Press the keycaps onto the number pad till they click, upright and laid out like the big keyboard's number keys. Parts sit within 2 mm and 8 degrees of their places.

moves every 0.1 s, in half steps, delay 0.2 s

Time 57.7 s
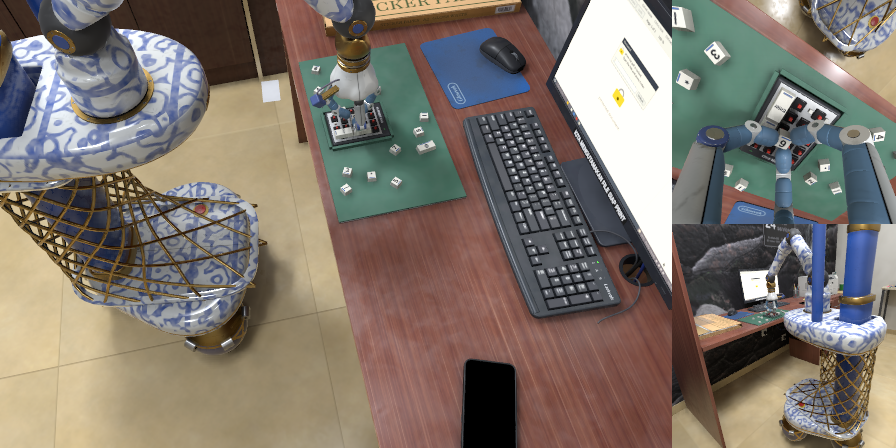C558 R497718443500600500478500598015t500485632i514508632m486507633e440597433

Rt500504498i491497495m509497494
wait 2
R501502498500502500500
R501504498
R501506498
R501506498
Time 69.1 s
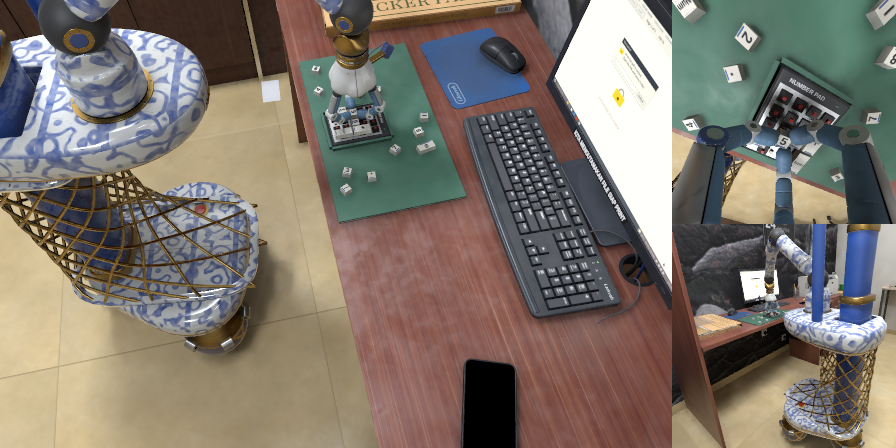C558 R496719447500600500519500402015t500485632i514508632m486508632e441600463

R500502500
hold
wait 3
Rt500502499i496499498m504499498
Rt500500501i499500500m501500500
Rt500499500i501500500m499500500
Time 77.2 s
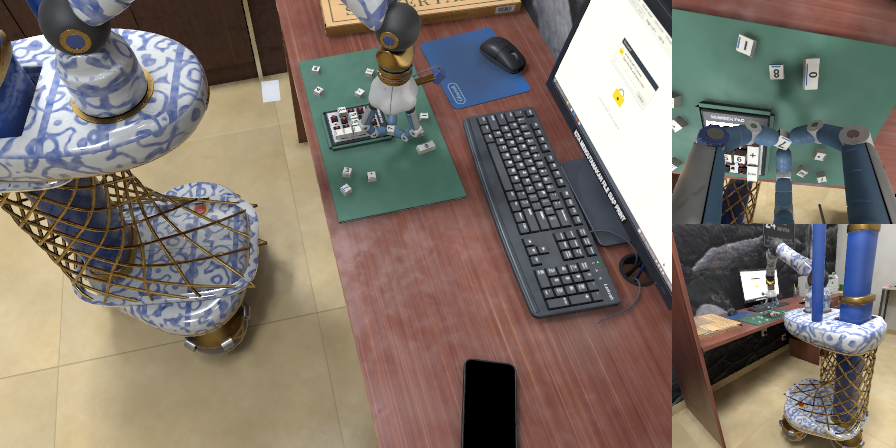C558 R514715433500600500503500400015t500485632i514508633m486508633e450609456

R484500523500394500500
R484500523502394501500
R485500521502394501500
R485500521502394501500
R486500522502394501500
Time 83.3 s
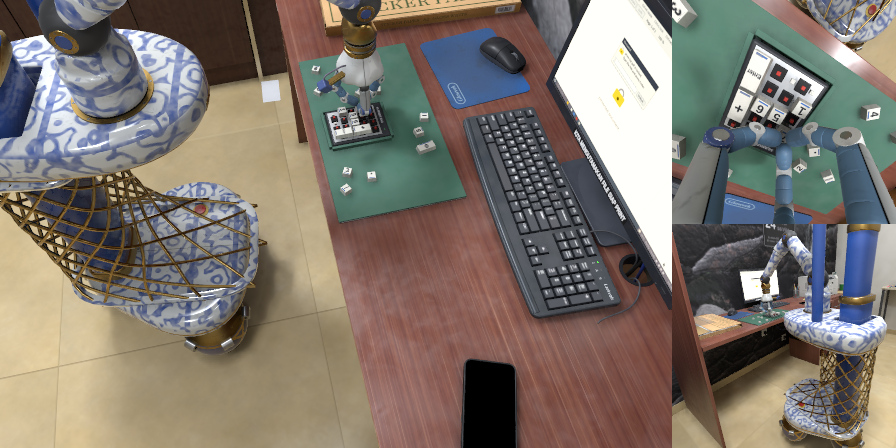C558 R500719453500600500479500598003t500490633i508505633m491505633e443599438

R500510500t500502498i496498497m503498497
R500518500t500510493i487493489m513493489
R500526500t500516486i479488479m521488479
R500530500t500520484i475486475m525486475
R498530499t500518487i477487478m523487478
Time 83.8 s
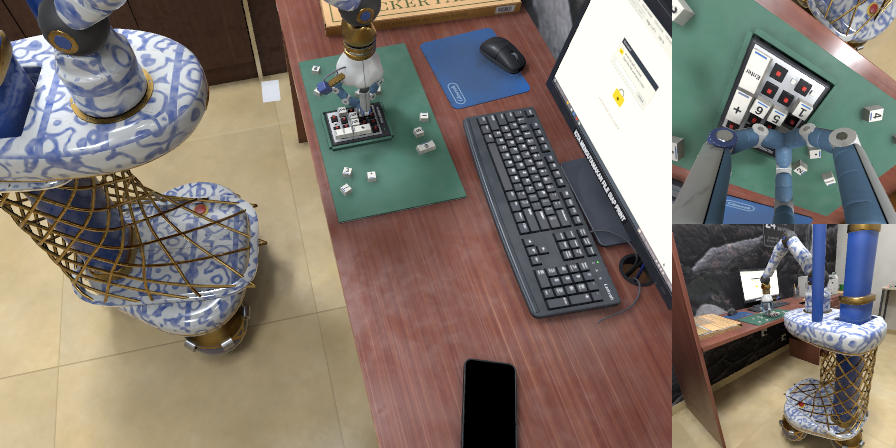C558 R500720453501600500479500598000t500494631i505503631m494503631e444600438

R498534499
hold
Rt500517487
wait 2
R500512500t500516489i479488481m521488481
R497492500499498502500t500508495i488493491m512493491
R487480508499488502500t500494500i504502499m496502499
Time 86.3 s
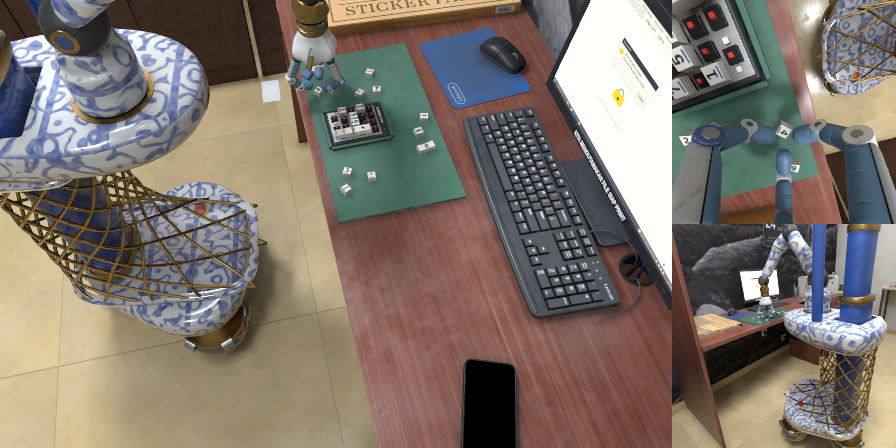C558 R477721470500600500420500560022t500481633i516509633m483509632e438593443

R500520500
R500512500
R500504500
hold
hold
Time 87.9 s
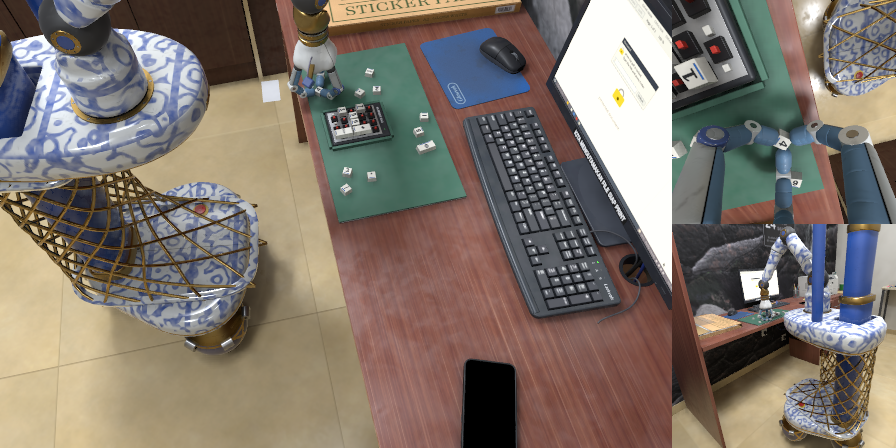C558 R477726470500600500420500560016t500484632i514508633m485508633e440596444

R502464497500512500500
R507452493500526500500
R515458486500552500500
R520474480500574500500
R525488476500588500500
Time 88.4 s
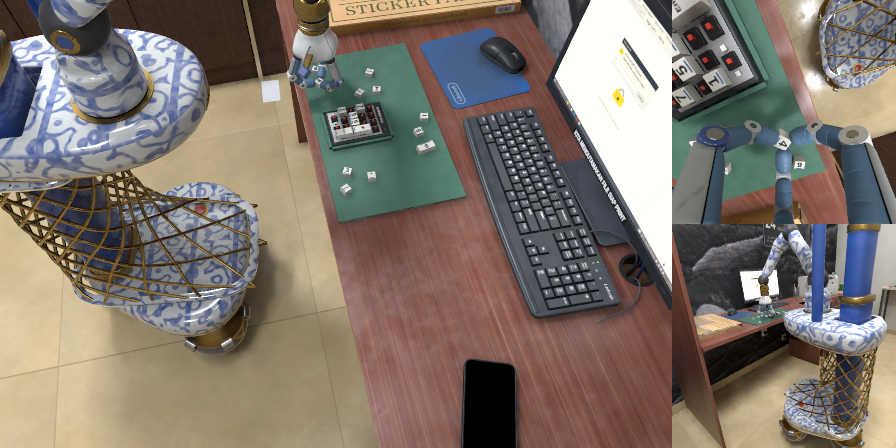C558 R479717469500600500434500575016t500484632i514508633m485508633e435591443

R527496473500594500500
R527500473499596502500
R527500473497596500500
R526500474498596499500
R524500473498596499500
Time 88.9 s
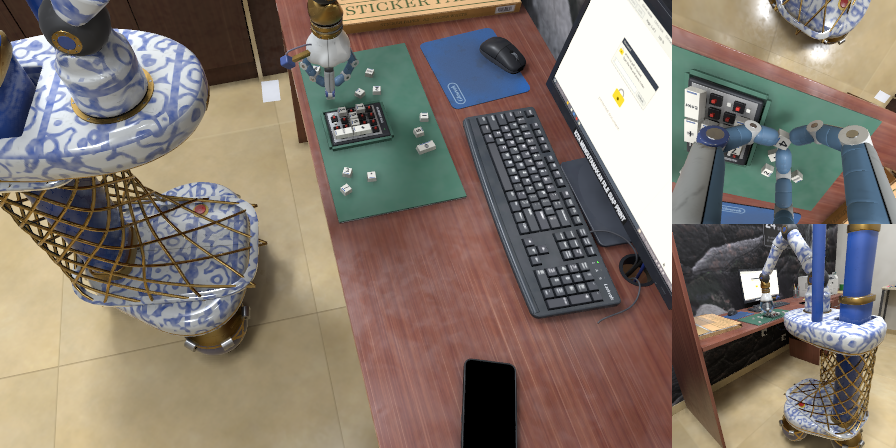C558 R486715462499600500514500599016t500484632i514508633m485508633e435591446

R527500473498596499500
R527500473500596497500
R525498476500590497500
R524500478500582500500
R517504483500562500500
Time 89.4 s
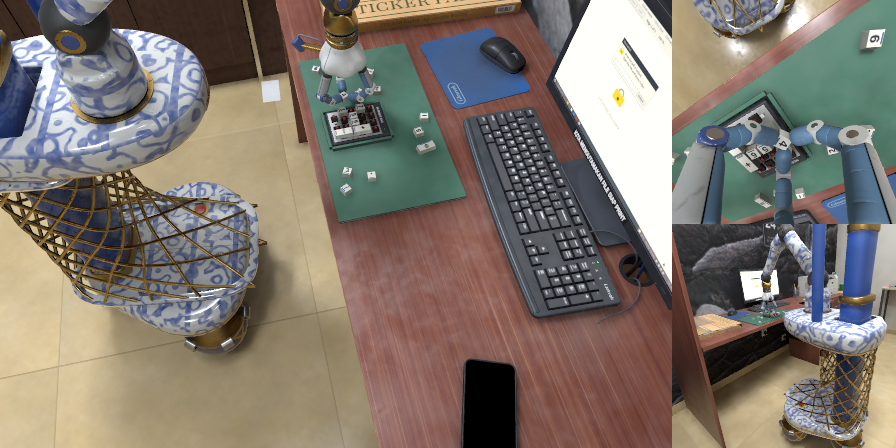C558 R493715455500600500586500552016t500484632i514508633m485508633e437593450

R511508488500538500500e507510515
R504510495498518499500e506508512
R501510498e505504504
Re503502500
hold
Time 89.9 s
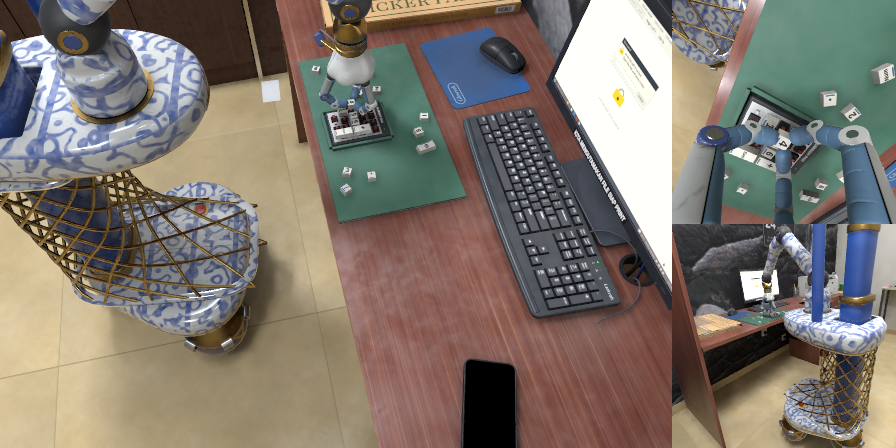C558 R496717452500600499598500521016t500484632i514508633m485508633e440596452

R499500502
hold
hold
Rm509497494
R500498500502500501500
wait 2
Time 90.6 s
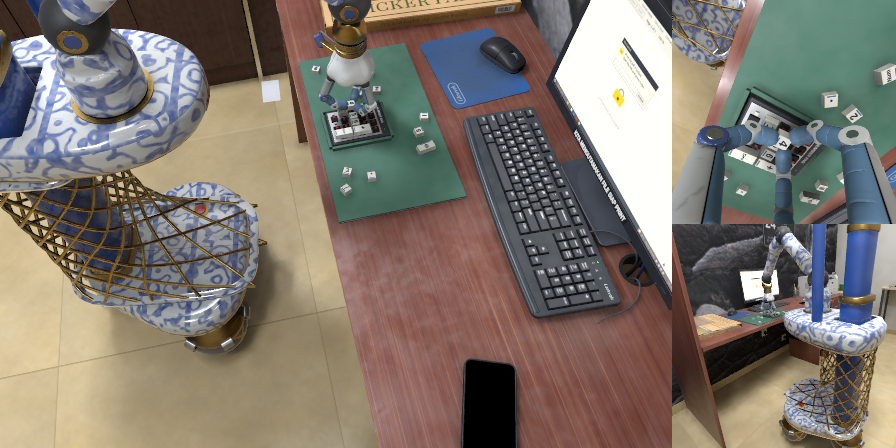C558 R496718452500600500598500521016t500485632i514508633m486508633e440596452

hold
R500502500500502500500
R497506500
R497508500
R500506500
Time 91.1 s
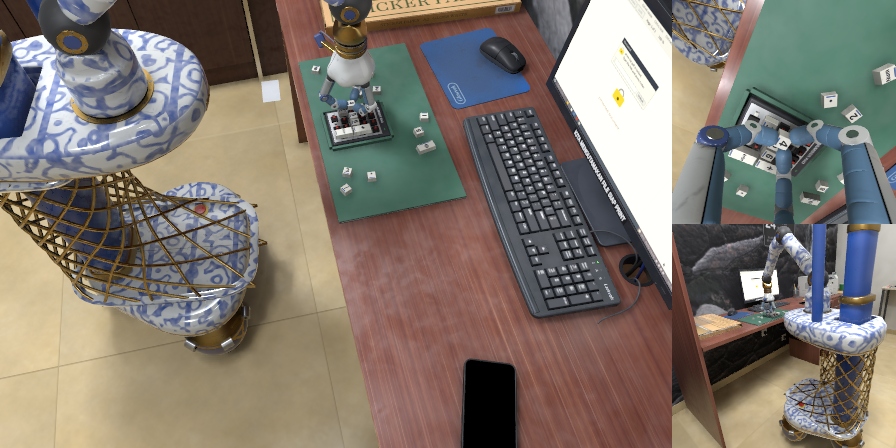C558 R495718452500600500598500521016t500485632i514508633m486508632e440596452

R500504500
R500504500
hold
hold
hold
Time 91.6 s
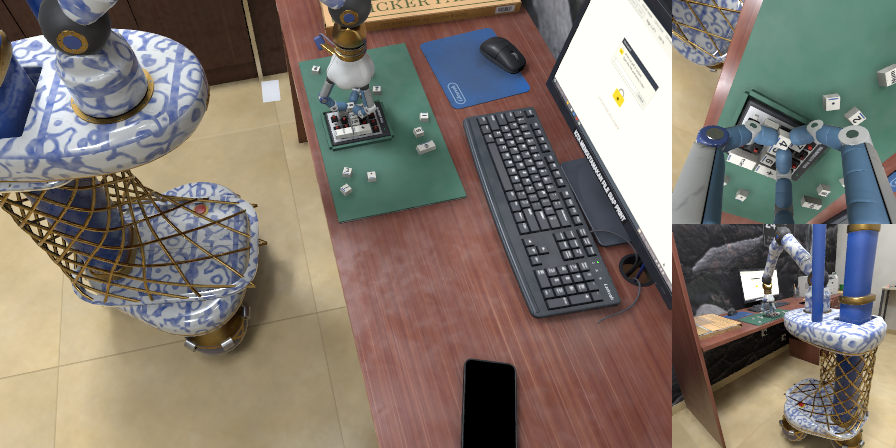C558 R495719452500600500598500521016t500485632i514508633m486508632e441597452

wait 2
Rt500502499i496498498m504498497
Rt500499500i499500500m501500500
Ri501501500m499501500
Rt500498500i502501500m498501500
Rt500498500i502501500m498501500
Rt500498500m498501500
Ri502501500m499501500
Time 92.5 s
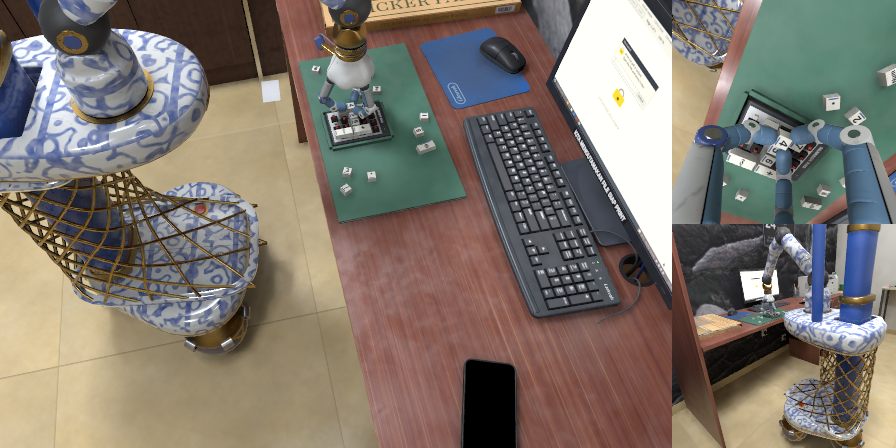C558 R495719452500600500598500521019t500483632i515509633m484509633e441597452

Rt500499500
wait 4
R500496500t500505500i495497499m504497500
R500494500
Rt500505500m505497500
R500498497t500504500i496498500m505498500
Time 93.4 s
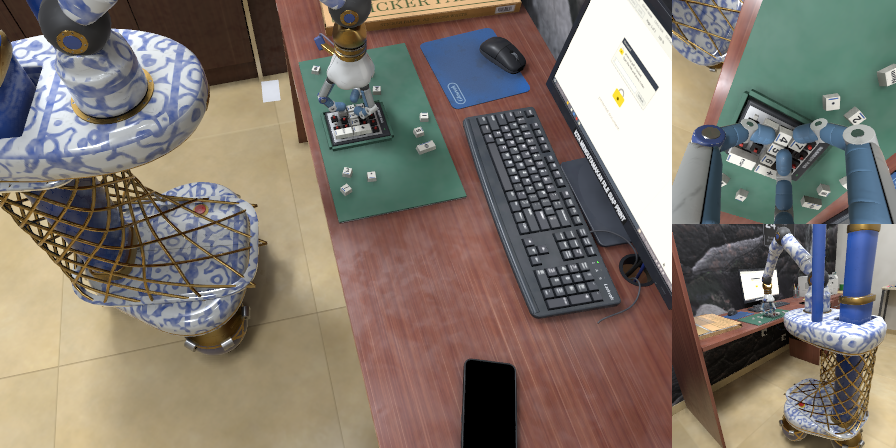C558 R495719452500600500598500521018t500483632i515508633m485509633e440597452

Rt500504500i496498500m505498500
R500500500t500504500i496498500m505498500
R500504500t500504500i496498500m505497500
R500506500t500504500i496498500m505497499
R500510500t500505500i496498500
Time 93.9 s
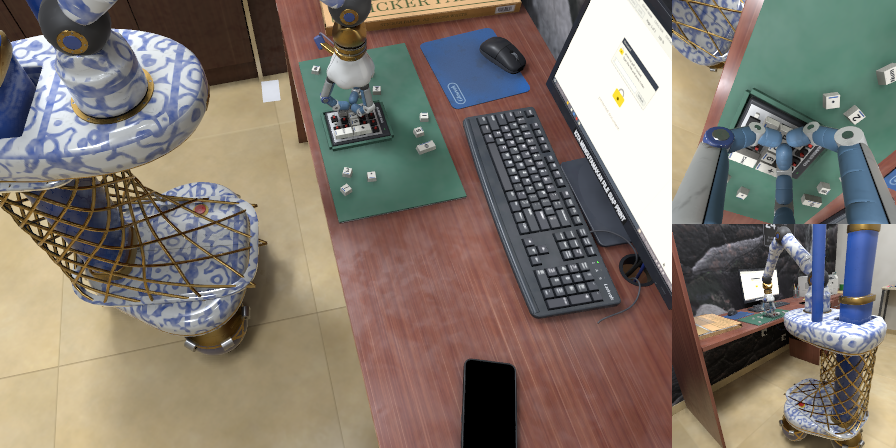C558 R495719452500600500598500521004t500490632i509505632m492505633e440597452

R500516500i496498500m503498500
R500524500t500506495i491495493m509494493
R500530500500500500500t500513490i483490484m518489484
R499534502t500518485i477487476m523486475
R497534500t500517488i479488480m522487479
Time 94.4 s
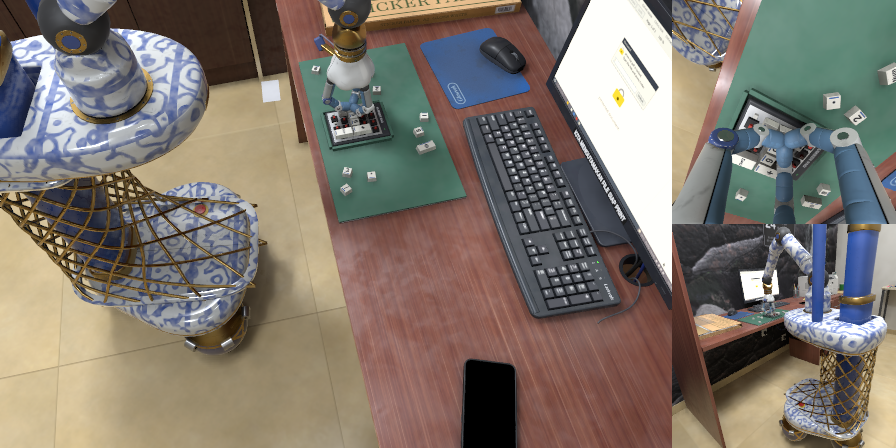C558 R496720452500600500598500521000t500493631i507504631m494504632e441597452

hold
hold
R497512500t500515490i480489483m520488482
R498490499499502502500t500507496i489494492m511493492
R498480489499510502500t500492501i504503500m495502500
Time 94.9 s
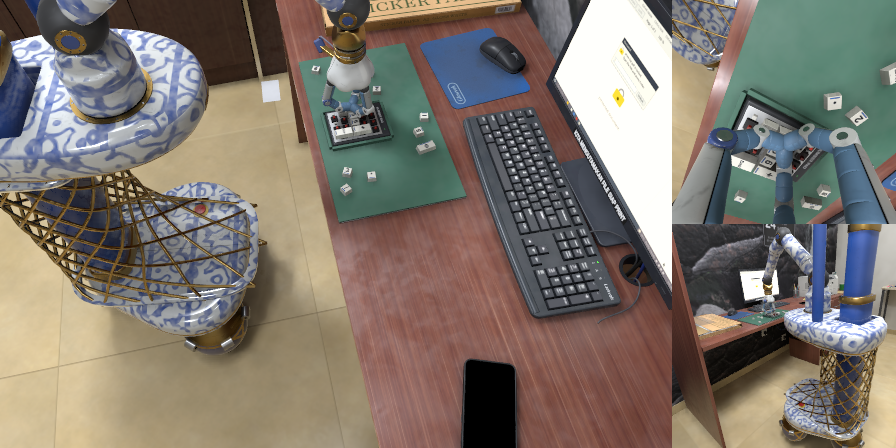C558 R496720452501600500598499521000t500494630i506503630m495503630e441597452

R497474473500520500500t500487502i511506502m489506502
R497484446500536500500
R496494420500552500500t500493501m492505502
R494500406500562500500
R493500401500568500500i501501500
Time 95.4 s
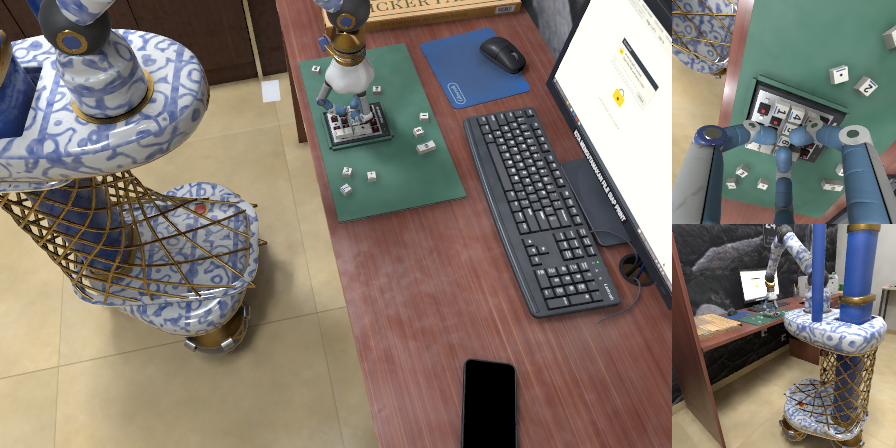C558 R495716441500600500600500494020t500481633i516508633m485509633e439595449

R494500399500568500500
R495500398500568500500
R496506403498566499500
R496514413498560499500
R497518436500544500500
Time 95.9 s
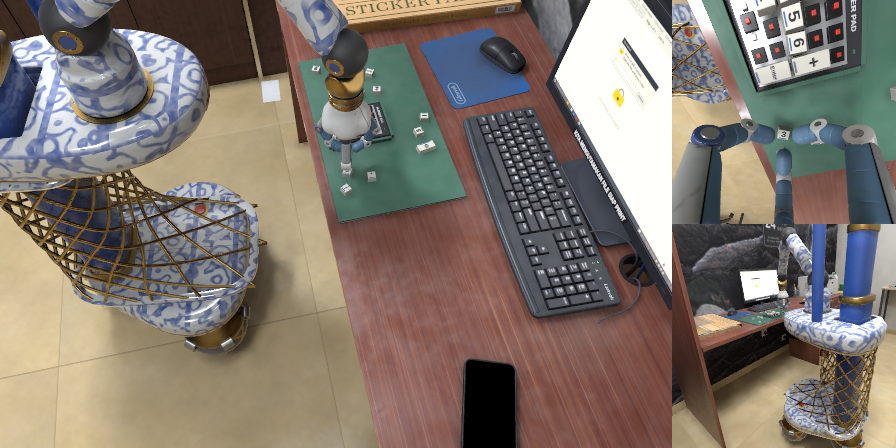C558 R493717414500600500577500437022t500481632i517509633m483510633e441597440

R498514459500526500500
R499508482497512500500
hold
hold
hold
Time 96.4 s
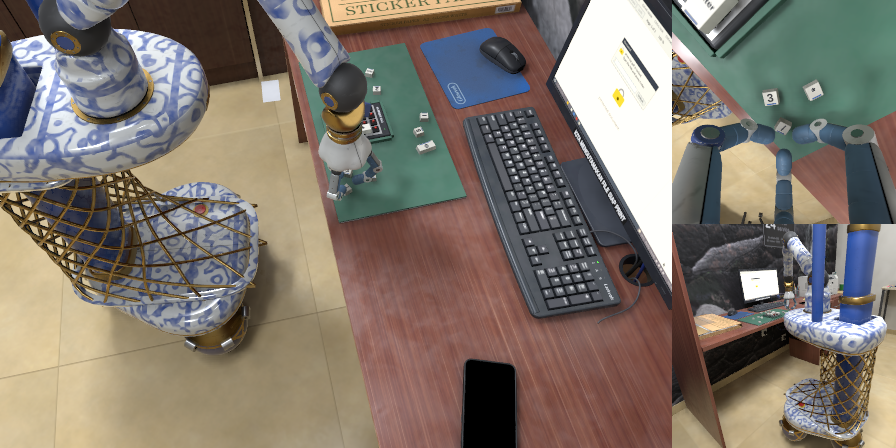C558 R493720404500600500560500420022t500481632i517509633m483510633e444601436

hold
R499510502
R499518502
R502524501
R502522501501500498500
R500518500
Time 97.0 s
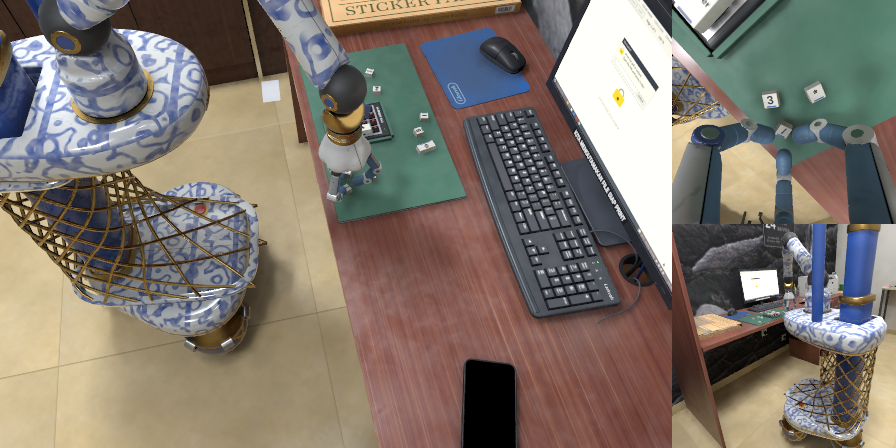C558 R493722404500600499561500420022t500481632i517509633m483510633e445602436

R498512499
R500506500
hold
R500500500
Rt500505500i496498500m505497500
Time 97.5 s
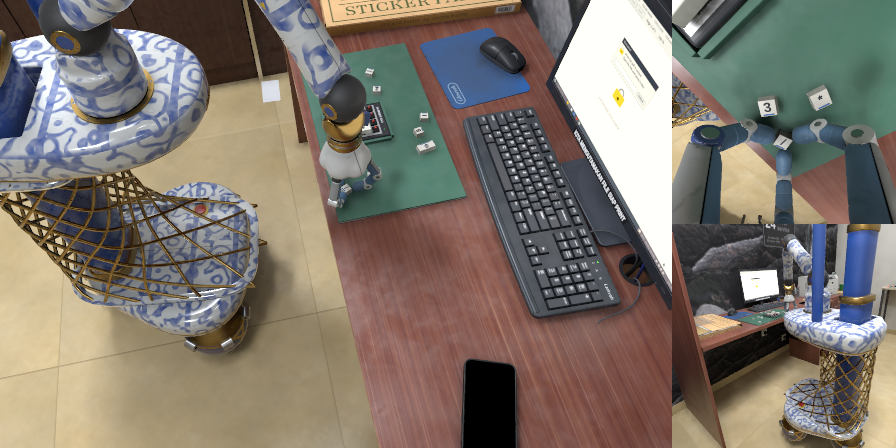C558 R493726405500600500561500420022t500481632i517509633m483510633e446604435

hold
Rt500505500i496498500
Rt500500499i499499499m501499499
Rt500502498i496498497m504498497
Rt500504497i493496495m507496495
Rt500505497i492496495m508496494
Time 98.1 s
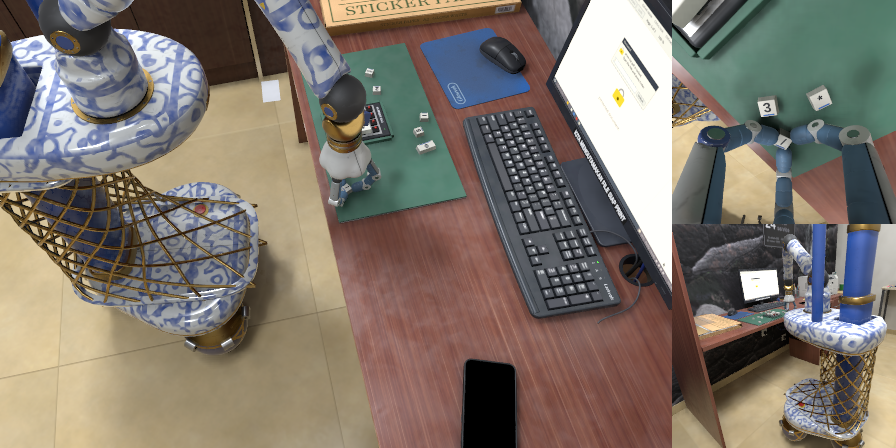C558 R493726405500600500561500420016t500484633i515508633m486508633e446604435

hold
hold
R500492500
R500480503
R503462512500504500500
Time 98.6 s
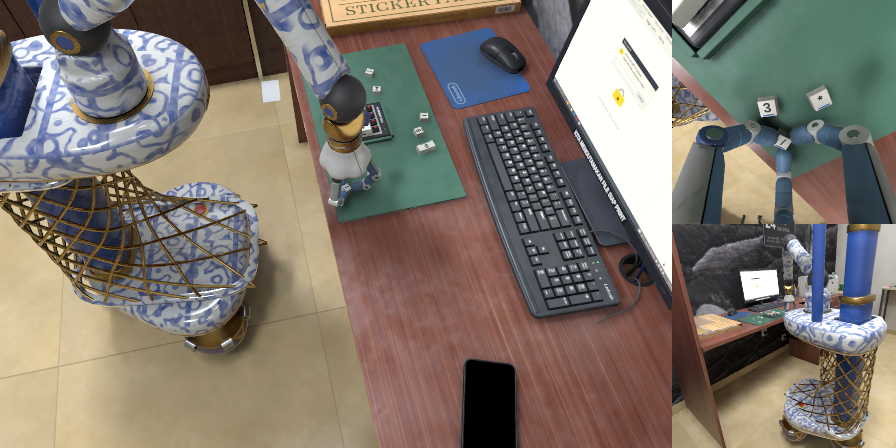C558 R493726405500600500561500420016t500484632i514508633m486508633e446604435

R507452525502508501500
R514458549499514502500
R522474572499520502500e497492559
R525488588500524500500e500500564
R526498593500526500500
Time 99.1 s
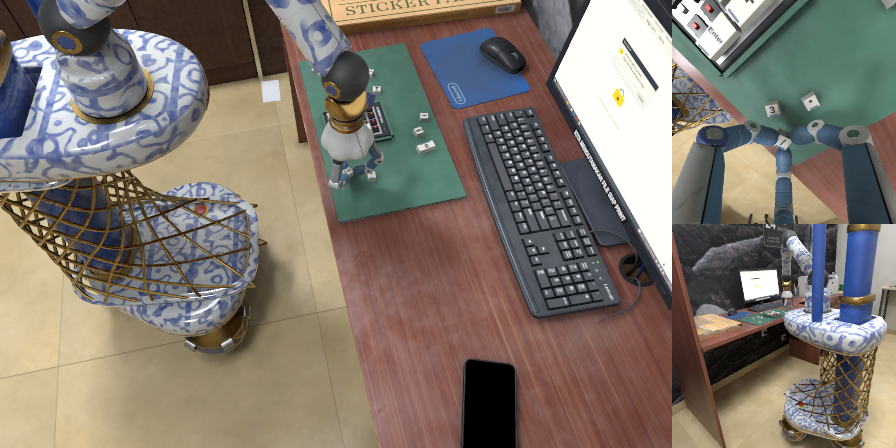C558 R495716412500600500554500416016t500484632i514508633m486508633e443599444

R525500595500526500500
R528500594500526500500
R526500590500526500500
R523500581500524500500
R517504559501518498500
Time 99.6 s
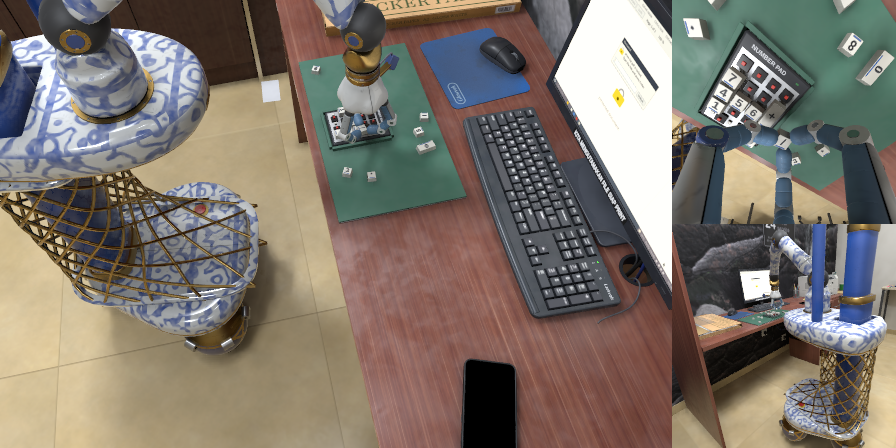C558 R502715437500600500532500405016t500484632i514508633m486508633e443602460

R510510537501510498500
R505510516
R501508506
hold
hold
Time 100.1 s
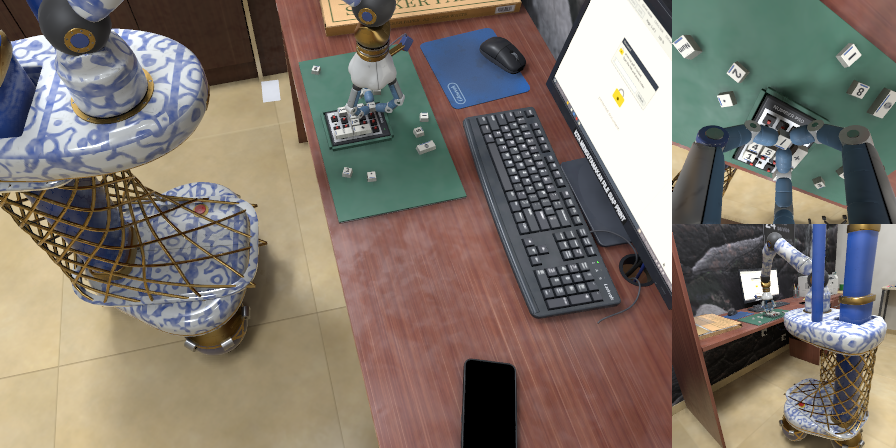C558 R506717449500600500521500402016t500484632i514508633m486508633e444604465

R500500500
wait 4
R500504500500502500500
R498510499
R501512498
R501512498
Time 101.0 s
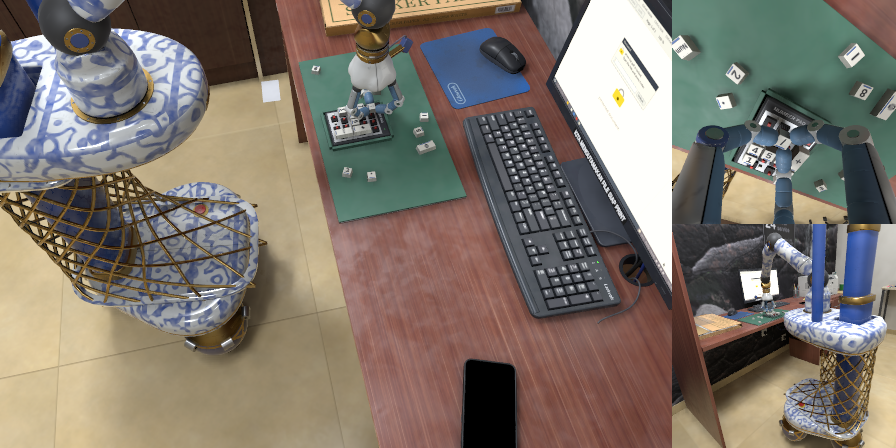C558 R506719449500600500521500402016t500484632i514508633m486508633e444605465

R500510500
R500506500
R500502500
hold
hold
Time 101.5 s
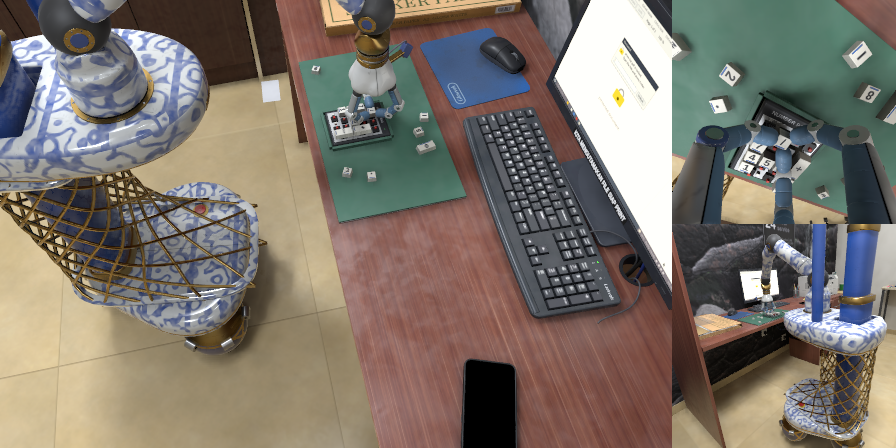C558 R506721449500600500521500402016t500484632i514508633m486508633e445606465

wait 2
Rt500502499i496498498m504498498
Rt500500501i499500500m501500500
Rt500499500i501500500m499501500
Rt500498500i502501500m498501500
Rt500497500i502501500m497501500
Rt500498500m498501500
Rm498501500
Rm498501500
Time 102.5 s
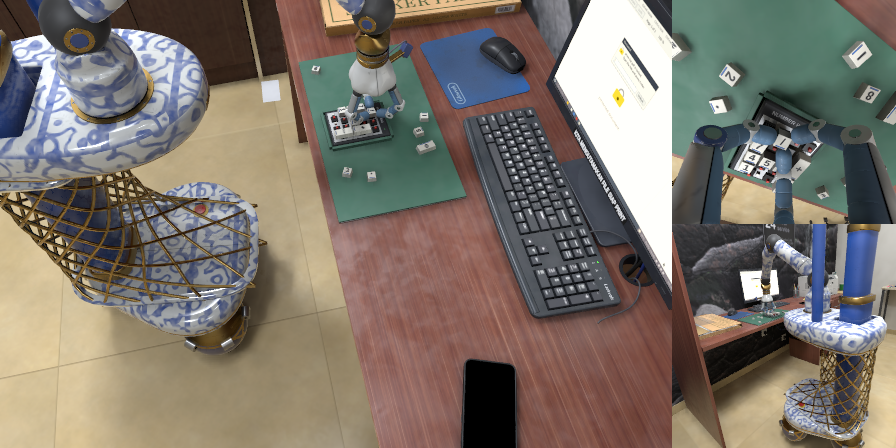C558 R506721449500600500521500402020t500482633i516509633m485508633e445606465

hold
Rm498501501
hold
Rm498501501
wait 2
R498494499m498501502
R498490499t500503500i497499500m501500501
R499488502t500505500i495498500m504498500
R500490503t500505500m506497499
Rt500504500i495497499m505497499
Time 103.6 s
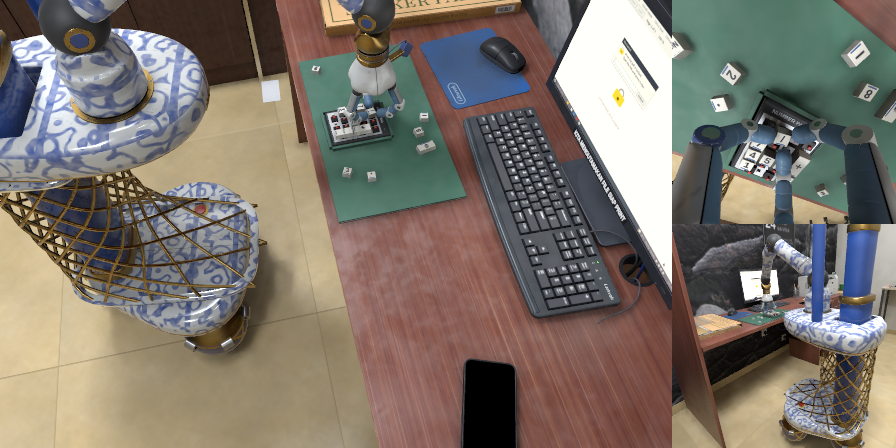C558 R506720449500600500521500402020t500482633i515509633m483510633e445605465

Rt500504500m505497499
R500502500t500501499i496498498m503498498
Rt500506496i491495494m509495494
R500502500t500501499i499499499m501499499
R500504500t500504498i495497497m505497497
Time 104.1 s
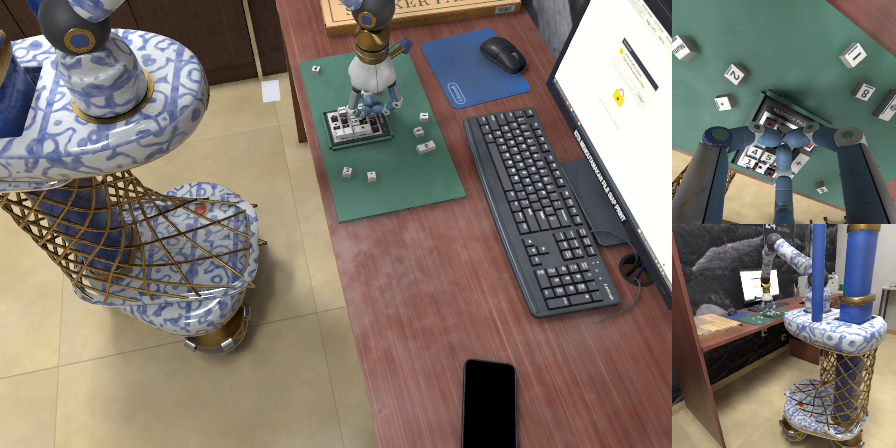C558 R506719449500600500521500402006t500488632i509505632m490505632e444605465

Rt500499502i502502502m499501502
R500500500500504500500t500501500i498499500m502500500
R500500500500514500500t500499502i502502502m499501502
R500500500500524500500
R500500500500528500500
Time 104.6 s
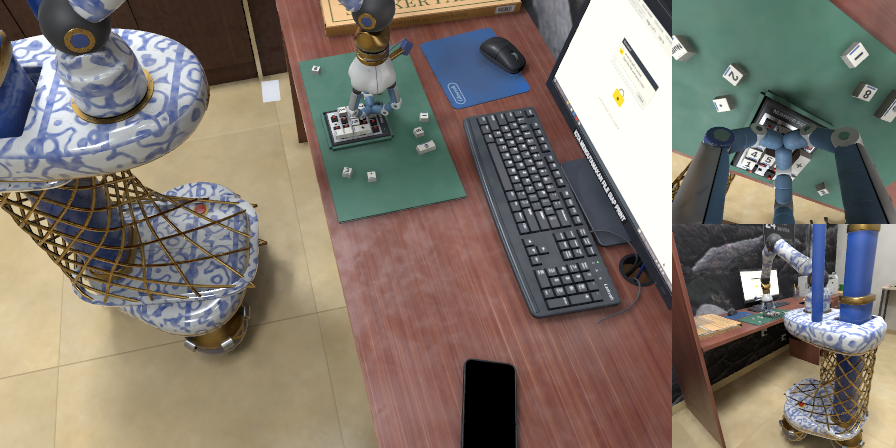C558 R506719449500600500518500402001t500490631i507504631m492504631e445605466

R500500500500528500500t500499501m499501501
R500500500500518500500
hold
R498498499
R500496500t500496500i503502500m497501500
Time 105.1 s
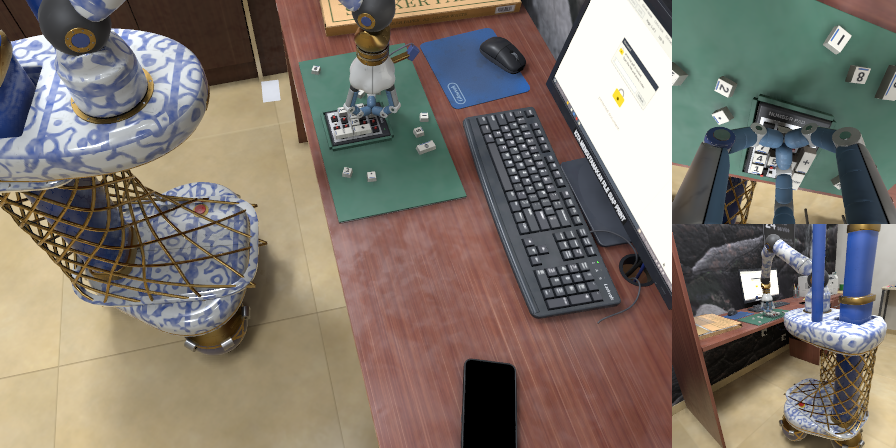C558 R506719449500600500498500400004t500490632i509505632m491505632e445606467

R500496500t500492500i507504500m494504500
hold
Rt500496500
hold
Rm499500500
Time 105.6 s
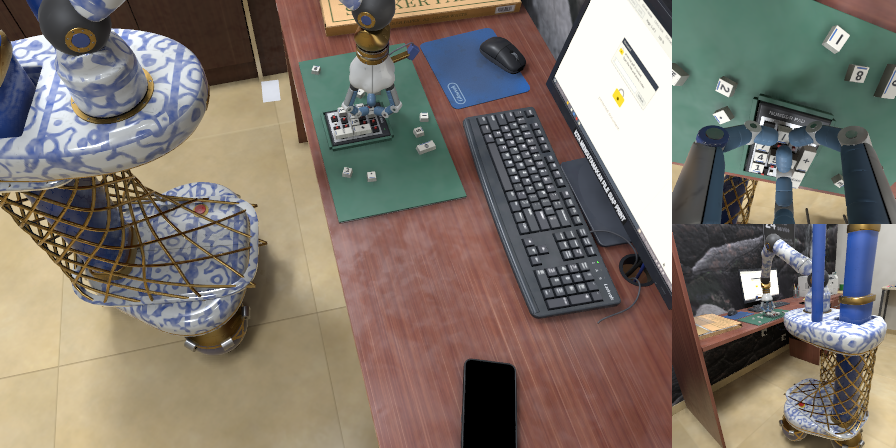C558 R506719449500600500498500400017t500483633i514508632m486508632e444606467

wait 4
Rt500505500i496498500m504498500
hold
Rt500505500i496498500m504498500
Rt500504500i496497500m504497500
Rt500504500i496497500m504497500
Rt500504500i496497500m504497500
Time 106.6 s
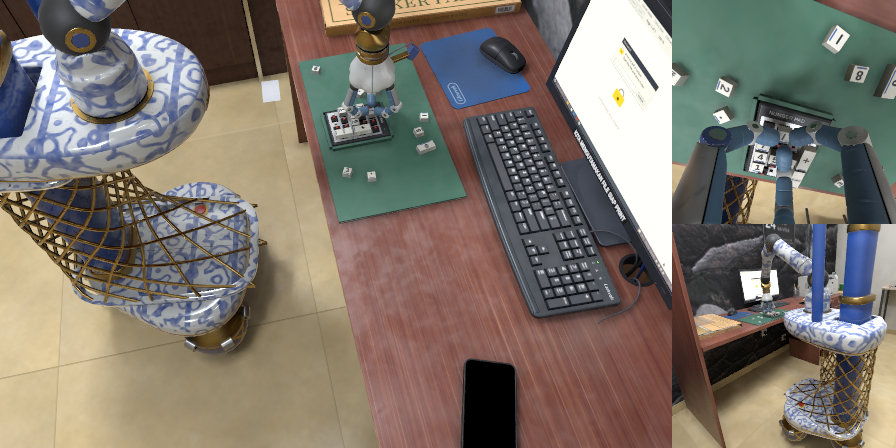C558 R506719449500600500498500400010t500487633i512507632m489507633e444606467

Rt500505500i496498500m505498500
Rt500505500i496498500m505498500
Ri496498500
Rt500503498i496498498m504497497
Rt500504497i495497497m505497496
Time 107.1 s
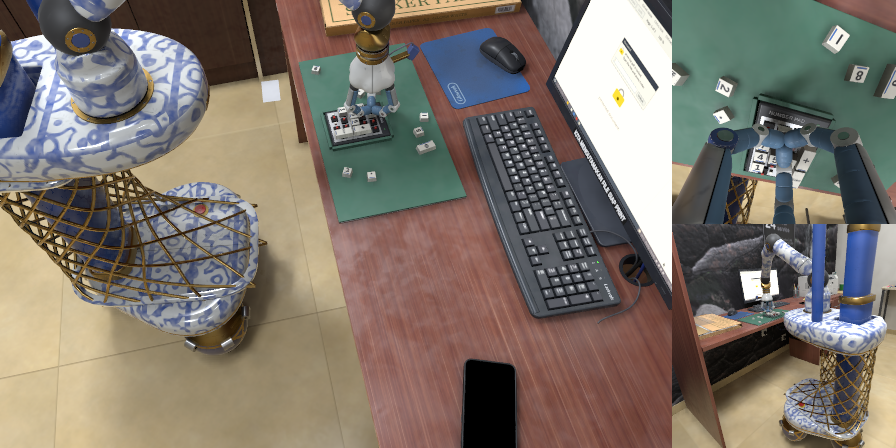C558 R506719449500600500498500400000t500493634i507504634m494504634e444606467

hold
R500502500
R500506500
R500510500
R500516500m505497497
R500522500t500510493i487493489m513492489
R499528502t500516487i479489480m521488480
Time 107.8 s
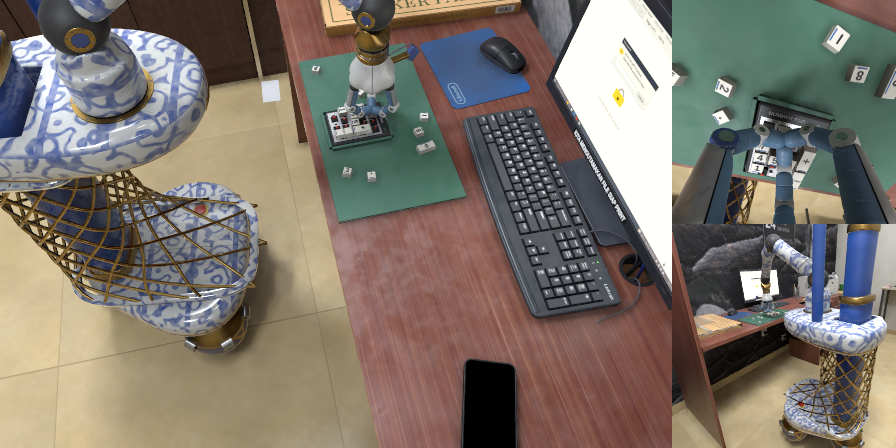C558 R506719449500600500498500400000t500493633i507504633m494504633e445606467

R499532502t500519485i476487475m525486475
R499534502i477487477
R499536502t500517487i477486478m523486478
hold
hold
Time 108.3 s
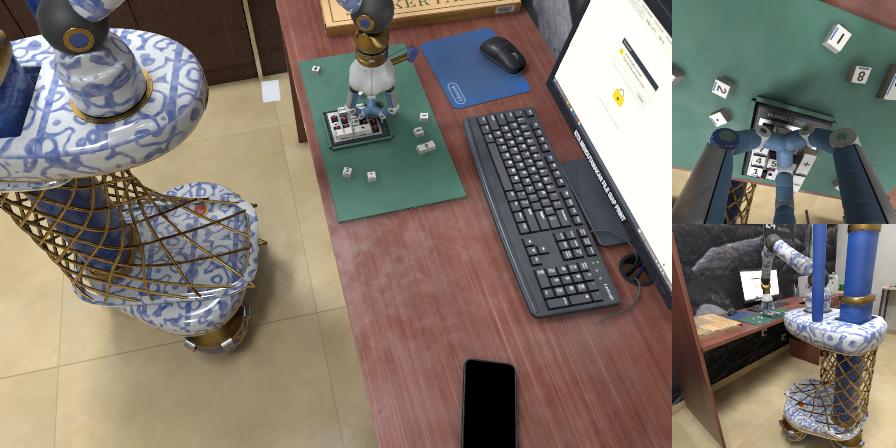C558 R506720449501600500498500400000t500495630i506504631m495504631e445607467

R499514502t500515489i479488481m521487481
R499494504t500507495i488493491m512492491
R500482517500504503500t500493500i503502499m496501499
R499476536500512500500t500486501i511506501m489506501
R499484569500522500500t500488502i510506501
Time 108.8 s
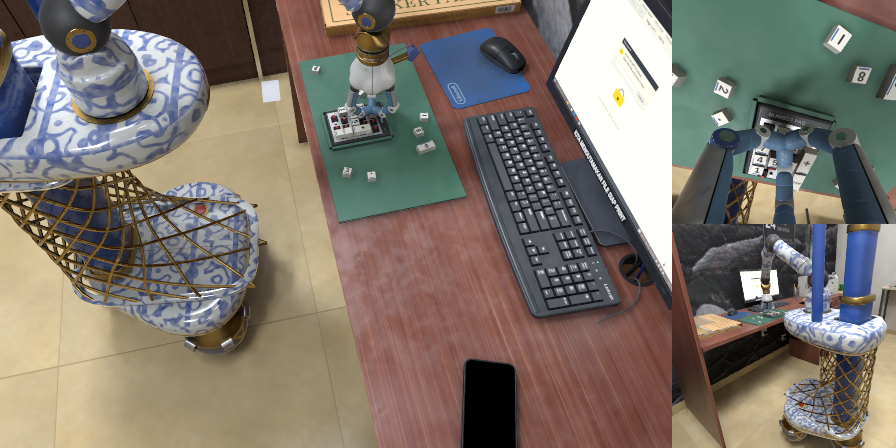C558 R506719451500600500497500400000t500493631i506504632m494504631e444606468

R503494598500528500500t500492502
R503506616500532500500
R502514610500532500500
R502518583500524500500
R500516552500514500500
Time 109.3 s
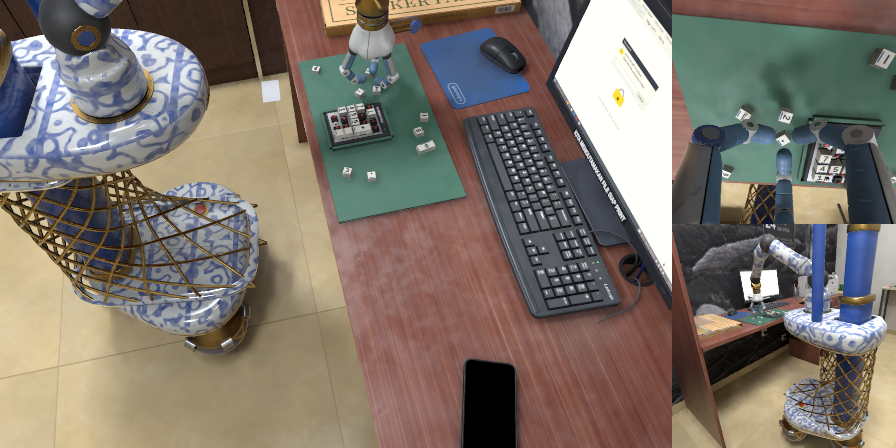C558 R506718475500600500472500404021t500481633i516509633m484509632e440609482

R501510523
R501502506501502498500
R500500500
hold
hold
